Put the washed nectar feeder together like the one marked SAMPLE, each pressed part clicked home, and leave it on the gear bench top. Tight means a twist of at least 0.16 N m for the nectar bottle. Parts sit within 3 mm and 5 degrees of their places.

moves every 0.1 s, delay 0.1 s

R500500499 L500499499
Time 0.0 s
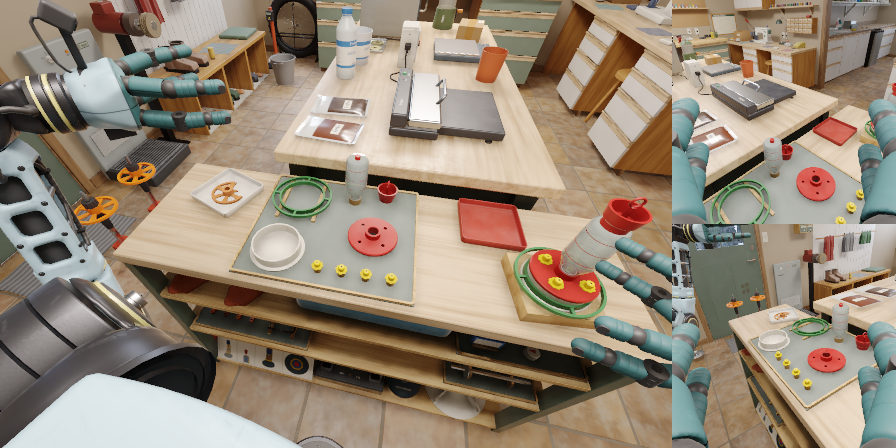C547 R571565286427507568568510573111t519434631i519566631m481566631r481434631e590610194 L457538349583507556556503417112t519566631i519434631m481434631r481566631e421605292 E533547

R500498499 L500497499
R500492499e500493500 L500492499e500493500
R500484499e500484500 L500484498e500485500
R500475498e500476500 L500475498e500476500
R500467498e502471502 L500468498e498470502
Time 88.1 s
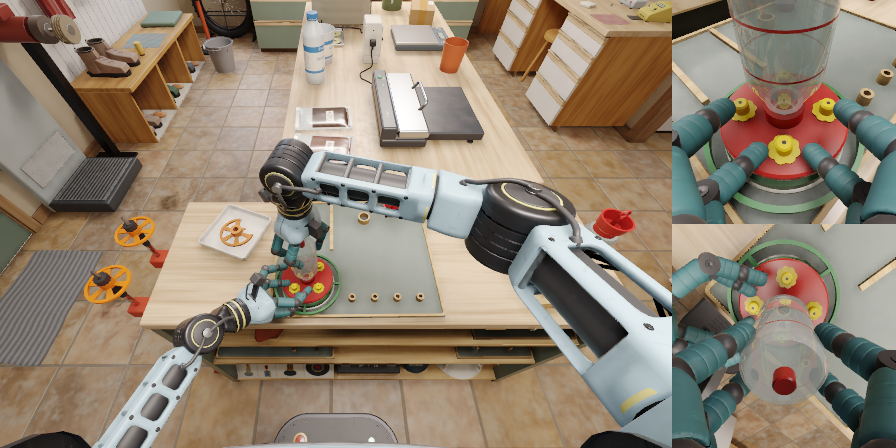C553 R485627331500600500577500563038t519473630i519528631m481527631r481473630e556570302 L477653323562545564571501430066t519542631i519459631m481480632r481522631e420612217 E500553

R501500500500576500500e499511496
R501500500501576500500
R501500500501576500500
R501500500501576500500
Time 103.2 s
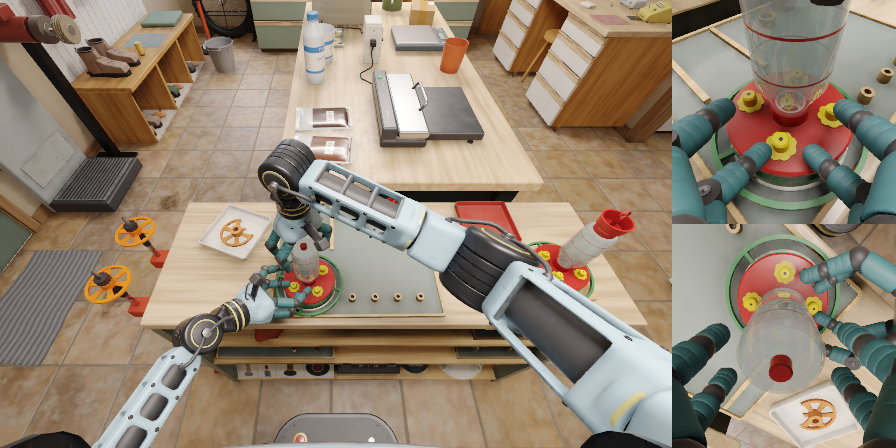C553 R485628331500600500428500431072t519456631i519544631m481544631r481456631e552583296 L477653323562545564571501430066t519542631i519459631m481483632r481522629e420612217 E500553

R502497500500425500500 Lm500489500
R501497500500424500500 Lm500489500
R501497501500424500500 Lm500489500r500502503
R501497501500424500500 Lm500489500
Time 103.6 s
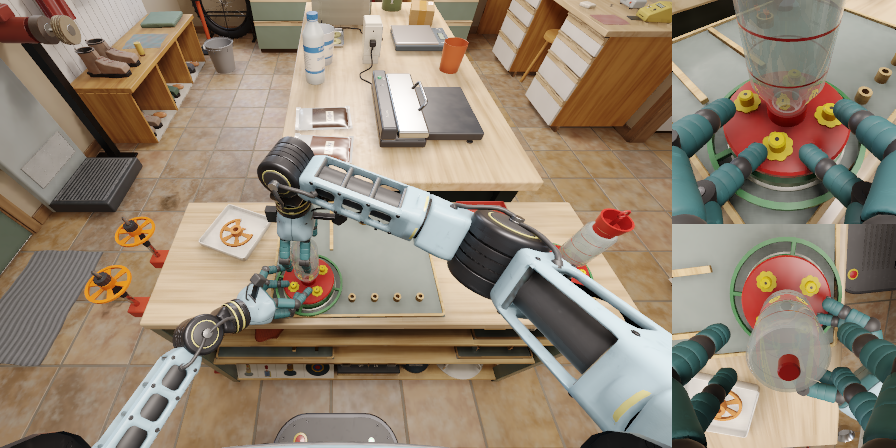C553 R485627331501600500500500400072t519456631i519544631m481544631r481456631e553578298 L477653323563545564571501430066t519542631i519459631m481479631r481519630e420612217 E500553

R501497501500425500500e502490505 Lm500491501r500505503
R501497501499425500500 Lm500497502r500508503
R501493501500435500500 Lm500504503r500510503
R501484501500456500500
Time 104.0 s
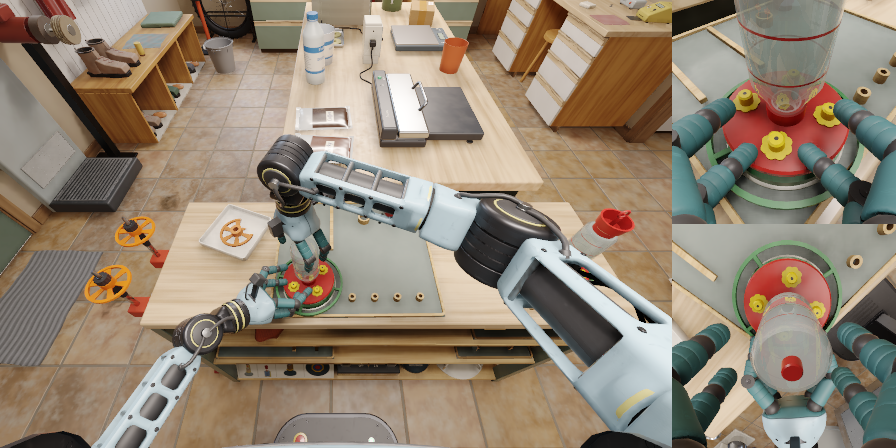C553 R485626331501600500573500431072t519456631i519544631m481544631r481456631e554574300 L477653323563545563571500430066t519542631i519459631m481472631r481519631e420612217 E500553

R507478506502475500500
R520479519506485500500 Lr500501499
R533487531510488501500 Lr500501498
R543496540514487501500 Lr500501497
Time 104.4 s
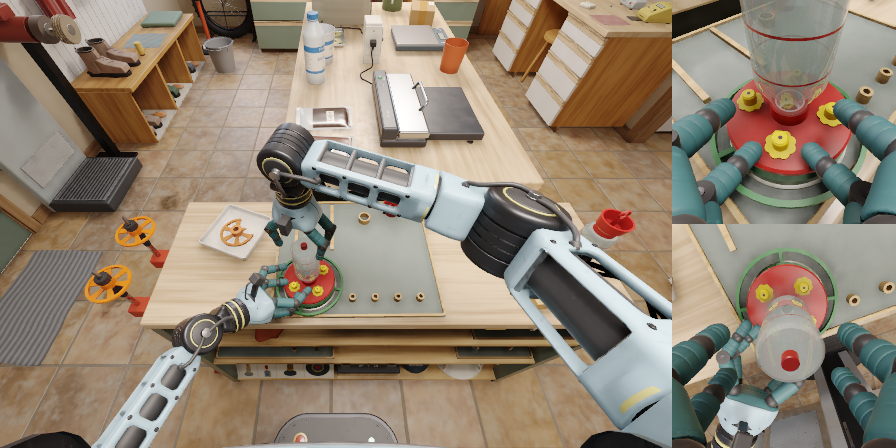C553 R487620333501600503594500465072t519456631i519544631m481544631r481456631e557570302 L477653323563545564571500430066t519542631i519459631m481475633r481521632e421612217 E500553

R548504545516486501500
R550509546517485500500
R551512547517485500500 Lr500500501
R551513547518485500500 Lr500499502
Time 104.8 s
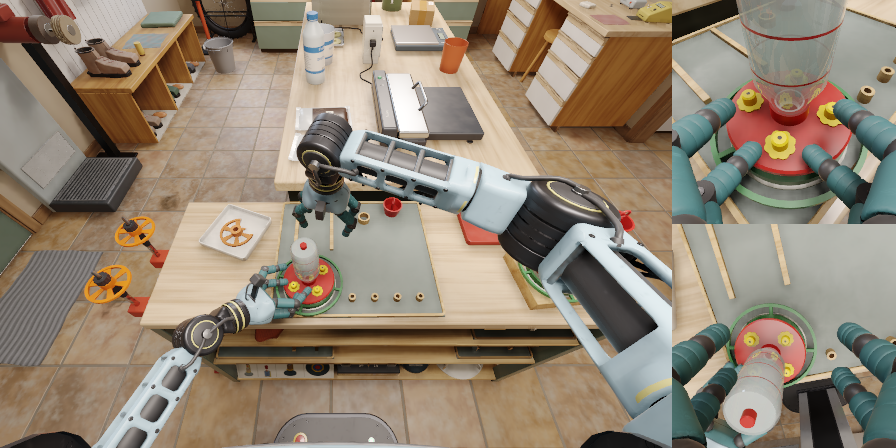C553 R500620346498598518598506480072t519456631i519544631m481544631r481456631e569569302 L477653323562545564571502430066t519542631i519459631m481475633r481522629e420612217 E500553

R551513547518485501500
R552513547518485501500 Lr500499502
R552513547518485501500 Lr500499503
R552514547518485501500
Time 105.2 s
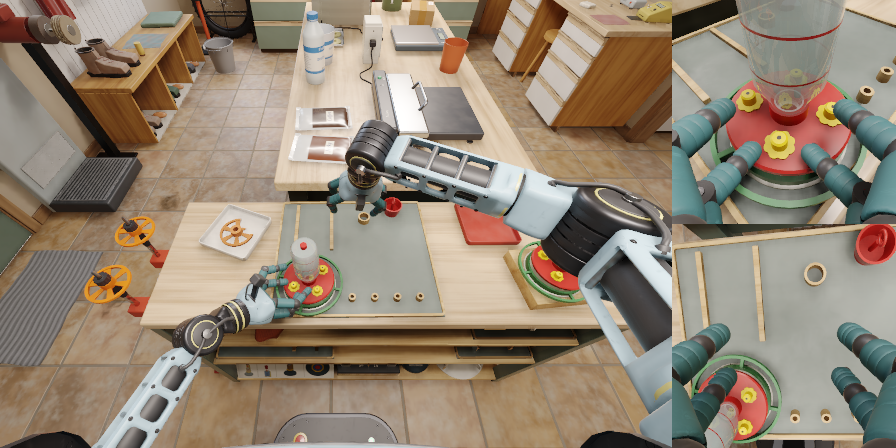C553 R515624361493593535600508497072t519456631i519544631m481544631r481456631e582569299 L477653323562545564571502430066t519542631i519459631m481475633r481521631e420612217 E500553

R551514546518484501500
R551515546518484501500e526512483 Lr500502501
R550518544519485501500 Lr500504500
R547523541519485501500
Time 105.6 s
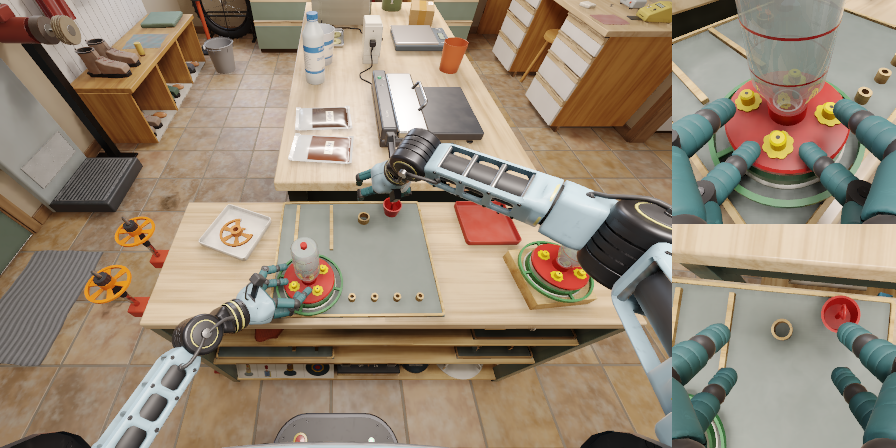C553 R532628377484584551598508518072t519456631i519544631m481544631r481456631e593572293 L477653323563545564571501430066t519542631i519459631m481474633r481520632e420612217 E500553

R540530534518486501500
R530538524517486500500
R520542514516488500500
R510540506513490500500
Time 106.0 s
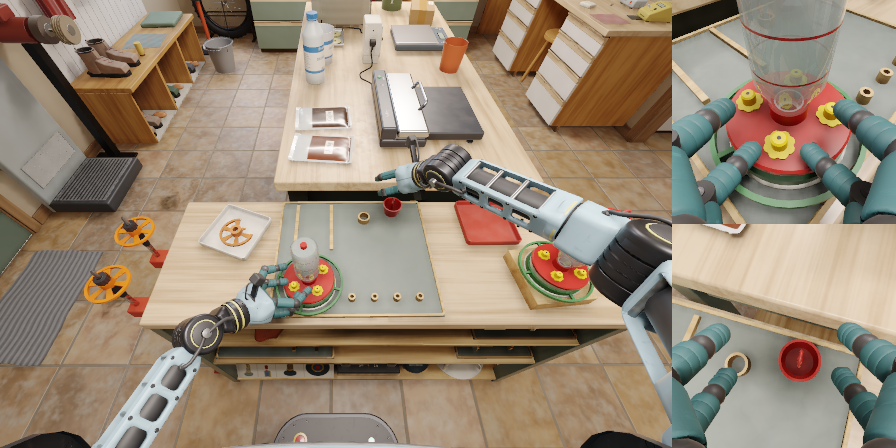C553 R543635387475575562594504533072t519456631i519544631m481544631r481456631e595576290 L477653323562545564571501430066t519542631i519459631m481475633r481521632e420612217 E500553

R504532501510493501500
R501520500
hold
R500505500
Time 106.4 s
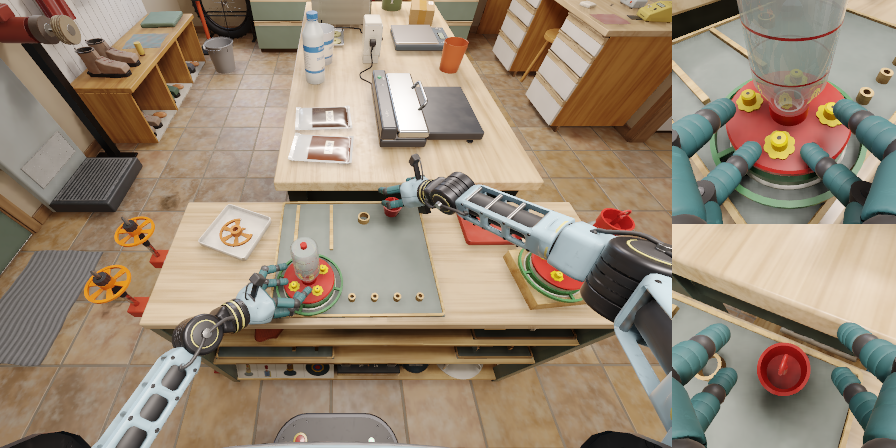C553 R545646389469567568591500541072t519456631i519544631m481544631r481456631e594581288 L477653323562545564571501430066t519542631i519459631m481475633r481521632e420612217 E500553

hold
hold
hold
hold
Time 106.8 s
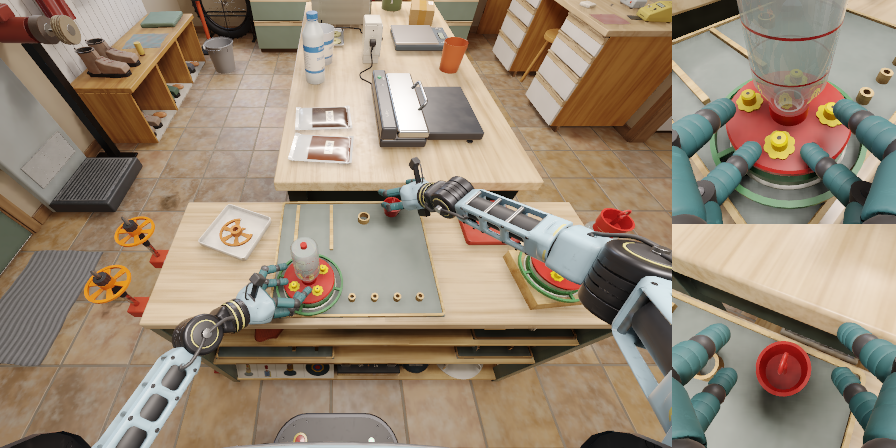C553 R545647388469566568591500542072t519456631i519544631m481544631r481456631e594581288 L477653323562545564571501430066t519542631i519459631m481475633r481521632e420612217 E500553

hold
R499500499
hold
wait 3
R499507504
